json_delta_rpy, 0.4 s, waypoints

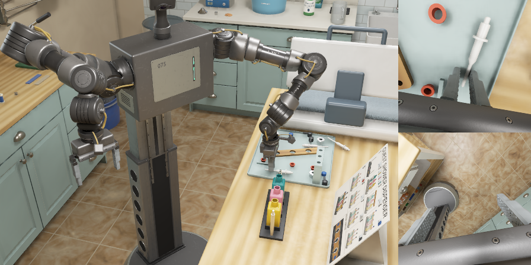R 418 -476 407, 0 0 -100, 0 -100 0, 110. L 350 311 25, 7 4 -100, 59 -81 0, 18. Base. Camera 1488 -884 1230, -69 50 -53, 60 80 -3

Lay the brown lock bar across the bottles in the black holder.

{"right": {"position": {"x": -0.1, "y": 0.1, "z": 0.0}}, "left": {"position": {"x": -29.9, "y": 140.0, "z": 50.9}, "rotation": {"roll": -2.3, "pitch": 3.1, "yaw": 19.0}, "grip": 0.50}}
